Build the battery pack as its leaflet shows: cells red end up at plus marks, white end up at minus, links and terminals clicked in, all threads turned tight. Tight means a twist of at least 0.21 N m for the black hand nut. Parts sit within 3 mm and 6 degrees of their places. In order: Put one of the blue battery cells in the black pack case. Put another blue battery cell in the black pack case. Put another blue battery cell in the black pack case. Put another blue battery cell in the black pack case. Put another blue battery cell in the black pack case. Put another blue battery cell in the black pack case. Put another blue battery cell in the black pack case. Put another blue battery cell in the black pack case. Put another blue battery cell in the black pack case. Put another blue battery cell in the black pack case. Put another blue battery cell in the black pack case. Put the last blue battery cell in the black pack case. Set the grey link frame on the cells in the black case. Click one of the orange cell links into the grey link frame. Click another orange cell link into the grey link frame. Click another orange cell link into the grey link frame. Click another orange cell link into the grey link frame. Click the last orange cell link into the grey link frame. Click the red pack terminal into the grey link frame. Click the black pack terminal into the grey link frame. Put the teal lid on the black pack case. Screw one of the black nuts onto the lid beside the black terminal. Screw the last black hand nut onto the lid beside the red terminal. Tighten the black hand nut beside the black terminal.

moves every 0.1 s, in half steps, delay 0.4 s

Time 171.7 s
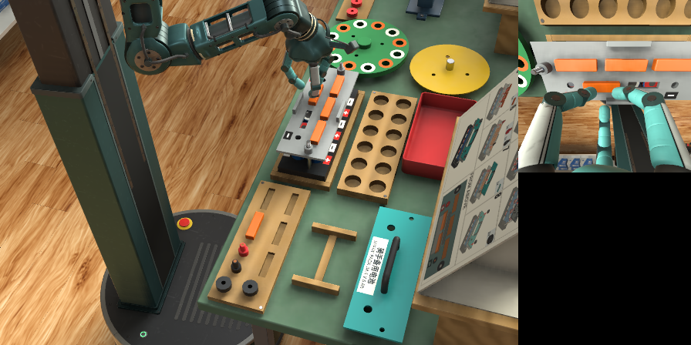C547 R507748540500600500424500435029t500476652i520512651m481511651e429703526

R462508404
R462510404
R462512404
R462516404
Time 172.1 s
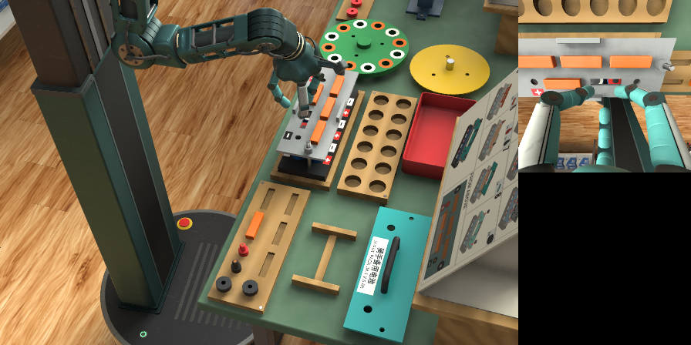C547 R500747523501600501424501436037t500473652i523513652m477513653e425702530

R462524404
R464532407
R466536407
R465538409
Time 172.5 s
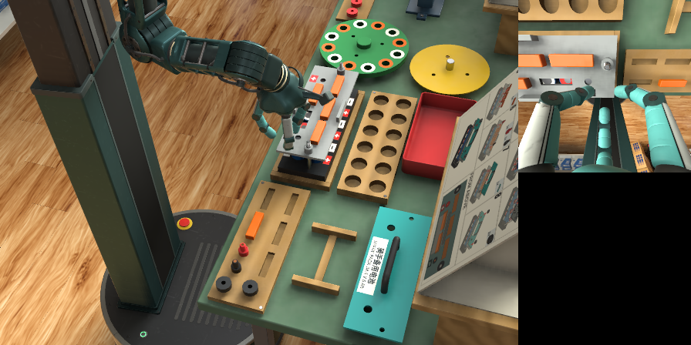C547 R492749503501600501424501436037t500473652i523513652m477513653e429703534

R465536416
R470534423
R479526442
R485518463
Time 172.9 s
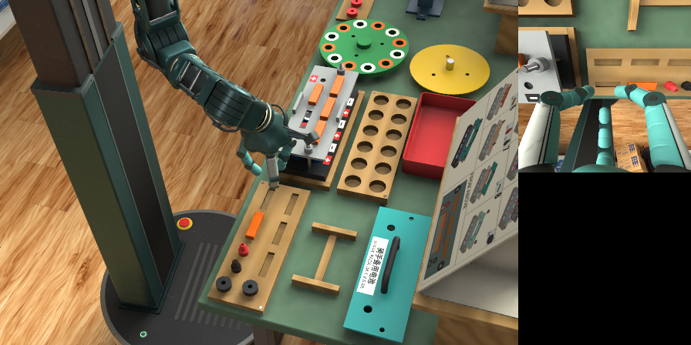C547 R484755483501600501424501436037t500473652i523513652m477513653e437703528

R492510483
hold
hold
hold
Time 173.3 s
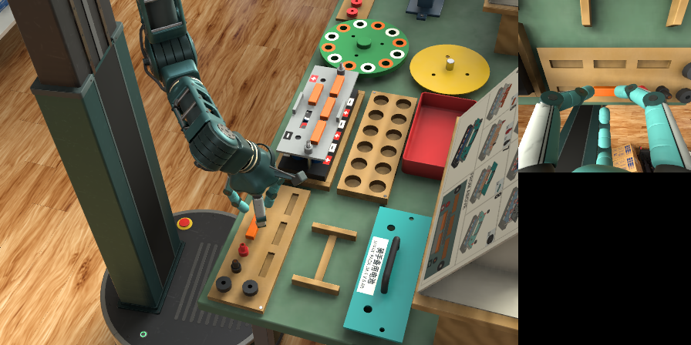C547 R478762466501600501424501435037t500473652i523513652m477513653e442703517

hold
R500514500
R501528498
R502532499
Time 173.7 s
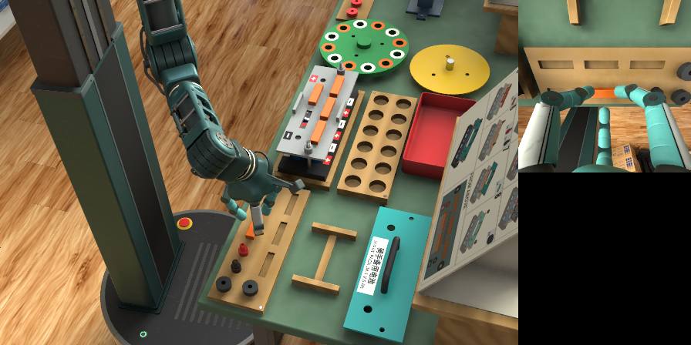C547 R477764464500600500424500435037t500473652i523513652m477513653e442703515

R502528501
R500516500
hold
Rt500502500i498499500m502499500
